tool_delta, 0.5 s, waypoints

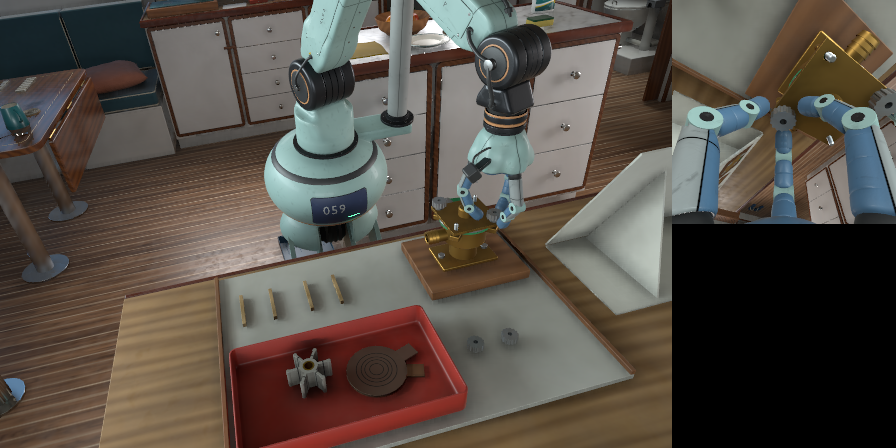R 221 457 669, 0 100 1, -31 -1 95, 32, tips 0 -24 147, 21 12 147, -21 12 146. Base. Camera 593, -5 56 82, 100 8 0

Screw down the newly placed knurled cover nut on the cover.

R500500500500500502485t500508499i492496499m507496499
